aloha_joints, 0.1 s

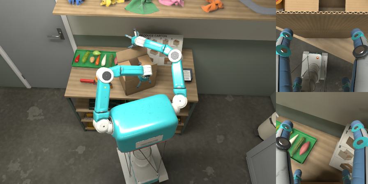R joints 114 42 -101 69 -99 48 12, 713 -145 359, 78 7 -62, -38 -73 -57, 126, tips 0 -73 123, 73 0 123, 0 73 123, -73 0 123. L joints 137 17 -89 93 -69 76 60, 345 -100 309, 40 2 -92, 70 -65 29, 126, tips 0 73 123, 73 0 123, 0 -72 123, -72 0 123. Torso joints 471. Base. Camera -575 224 1642, 51 -16 -84, -30 -95 0
[2.394, 0.292, -1.555, 1.615, -1.205, 1.320, 1.045, 1.00, 0.000, 0.073, 0.123, 0.073, 0.000, 0.123, 0.000, -0.072, 0.123, -0.072, 0.000, 0.123, 1.983, 0.734, -1.756, 1.196, -1.732, 0.835, 0.212, 1.00, 0.000, -0.073, 0.123, 0.073, 0.000, 0.123, 0.000, 0.073, 0.123, -0.073, 0.000, 0.123, 0.471, 0.000, 0.000, 0.000]

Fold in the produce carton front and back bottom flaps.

[2.365, 0.297, -1.572, 1.572, -1.221, 1.321, 0.991, 1.00, 0.000, 0.072, 0.123, 0.073, 0.000, 0.123, 0.000, -0.072, 0.124, -0.072, 0.000, 0.123, 2.002, 0.755, -1.732, 1.222, -1.642, 0.917, 0.156, 1.00, 0.000, -0.073, 0.123, 0.072, 0.000, 0.123, 0.000, 0.072, 0.123, -0.072, 0.000, 0.123, 0.471, 0.000, 0.000, 0.000]
